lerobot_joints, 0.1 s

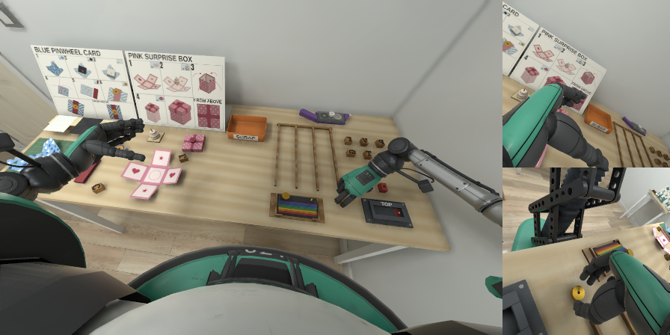R joints 34 54 -52 79 97 -85 -112, 366 -291 38, 0 -1 -100, -55 83 0, 34, tips 15 23 124, 24 71 125, 6 71 125, -10 40 66, -21 39 59. L joints -32 14 43 130 91 -57 21, 349 321 285, 43 -84 -34, -90 -44 -4, 96, tips 15 12 123, 21 -106 124, 4 -106 125, -13 -107 122, -28 -104 102. Torso joints 372. Base. Camera 80 8 618, 55 7 -84, 12 -99 0
{"right_j1.pos": 33.9, "right_j2.pos": 53.6, "right_j3.pos": -52.3, "right_j4.pos": 78.9, "right_j5.pos": 97.2, "right_j6.pos": -84.9, "right_j7.pos": -112.1, "right_grip.pos": 35, "right_thumb_x.pos": 14.9, "right_thumb_y.pos": 22.5, "right_thumb_z.pos": 124.1, "right_index_x.pos": 23.6, "right_index_y.pos": 71.4, "right_index_z.pos": 125.4, "right_middle_x.pos": 6.0, "right_middle_y.pos": 71.1, "right_middle_z.pos": 125.3, "right_ring_x.pos": -9.7, "right_ring_y.pos": 40.1, "right_ring_z.pos": 65.8, "right_little_x.pos": -21.1, "right_little_y.pos": 38.7, "right_little_z.pos": 59.4, "left_j1.pos": -31.9, "left_j2.pos": 13.5, "left_j3.pos": 42.9, "left_j4.pos": 130.2, "left_j5.pos": 90.7, "left_j6.pos": -56.6, "left_j7.pos": 20.6, "left_grip.pos": 100, "left_thumb_x.pos": 15.0, "left_thumb_y.pos": 12.0, "left_thumb_z.pos": 123.1, "left_index_x.pos": 21.1, "left_index_y.pos": -105.6, "left_index_z.pos": 124.2, "left_middle_x.pos": 4.0, "left_middle_y.pos": -106.2, "left_middle_z.pos": 125.3, "left_ring_x.pos": -12.6, "left_ring_y.pos": -106.9, "left_ring_z.pos": 121.5, "left_little_x.pos": -28.1, "left_little_y.pos": -104.4, "left_little_z.pos": 102.2, "t1.pos": 372.4, "forward.pos": 0.0, "left.pos": 0.0, "turn_left.pos": 0.0}

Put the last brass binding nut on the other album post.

{"right_j1.pos": 33.0, "right_j2.pos": 52.4, "right_j3.pos": -52.5, "right_j4.pos": 76.6, "right_j5.pos": 96.8, "right_j6.pos": -83.0, "right_j7.pos": -112.5, "right_grip.pos": 35, "right_thumb_x.pos": 14.7, "right_thumb_y.pos": 22.5, "right_thumb_z.pos": 124.1, "right_index_x.pos": 23.5, "right_index_y.pos": 71.3, "right_index_z.pos": 125.4, "right_middle_x.pos": 6.0, "right_middle_y.pos": 71.1, "right_middle_z.pos": 125.3, "right_ring_x.pos": -9.8, "right_ring_y.pos": 40.6, "right_ring_z.pos": 64.9, "right_little_x.pos": -21.0, "right_little_y.pos": 38.6, "right_little_z.pos": 58.9, "left_j1.pos": -31.9, "left_j2.pos": 13.6, "left_j3.pos": 43.0, "left_j4.pos": 130.2, "left_j5.pos": 90.7, "left_j6.pos": -56.7, "left_j7.pos": 20.6, "left_grip.pos": 100, "left_thumb_x.pos": 15.0, "left_thumb_y.pos": 12.0, "left_thumb_z.pos": 123.1, "left_index_x.pos": 21.1, "left_index_y.pos": -105.6, "left_index_z.pos": 124.2, "left_middle_x.pos": 4.0, "left_middle_y.pos": -106.2, "left_middle_z.pos": 125.3, "left_ring_x.pos": -12.6, "left_ring_y.pos": -106.9, "left_ring_z.pos": 121.5, "left_little_x.pos": -28.1, "left_little_y.pos": -104.4, "left_little_z.pos": 102.2, "t1.pos": 372.3, "forward.pos": -0.1, "left.pos": 0.1, "turn_left.pos": 0.0}
